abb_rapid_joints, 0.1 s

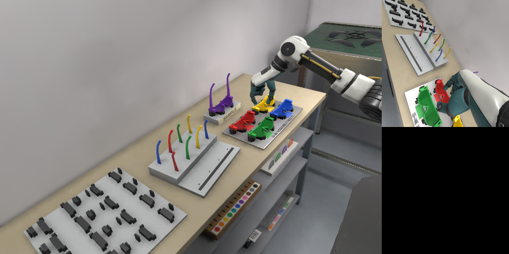R joints 27 47 86 62 -83 -29, 507 -468 173, -3 -3 -100, 88 47 -4, 19, tips 15 23 125, 15 70 125, 6 43 74, -10 40 66, -21 39 60. Torso joints 433. Base. Camera 172 405 697, 51 -65 -56, -82 -57 -9
MoveAbsJ [26.6,47.0,86.3,62.1,-83.0,-28.6], vmax, fine, tool0;
g_MoveTo 18.5;
Set_thumb [15.4,23.2,124.6];
Set_index [15.3,70.1,125.5];
Set_middle [6.1,43.3,74.1];
Set_ring [-10.0,39.8,65.9];
Set_little [-21.2,38.9,59.5];
Set_torso [432.7];
Set_base [0.0,0.0,0.0];

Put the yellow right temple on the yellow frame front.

MoveAbsJ [30.8,44.9,83.2,66.4,-90.7,-42.2], vmax, fine, tool0;
g_MoveTo 15.6;
Set_thumb [15.4,26.2,124.6];
Set_index [15.3,67.1,125.5];
Set_middle [6.5,43.8,73.9];
Set_ring [-10.1,40.0,65.5];
Set_little [-21.0,38.9,59.5];
